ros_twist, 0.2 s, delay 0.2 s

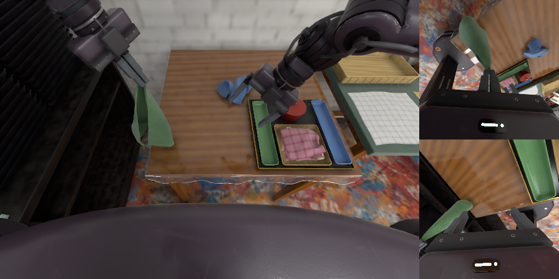R 423 -107 889, 0 48 -88, -46 -78 -42, 100. L 433 159 988, 0 -34 -94, 79 -58 20, 2. Base. Head 0 60. Camera 121 0 1253, 50 0 -87, 0 -100 0

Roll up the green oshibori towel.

right_twist: {linear: {x: 0.006, y: -0.015, z: 0.001}, angular: {x: 0.14, y: -0.35, z: 0.54}}
right_gripper: {position: 0.100}
left_twist: {linear: {x: 0.002, y: -0.035, z: 0.087}, angular: {x: 0.31, y: -0.10, z: -0.54}}
left_gripper: {position: 0.004}
cmd_vel: {linear: {x: 0.000, y: 0.000}, angular: {z: 0.00}}
head: {pan: 0.00, tilt: 0.00}
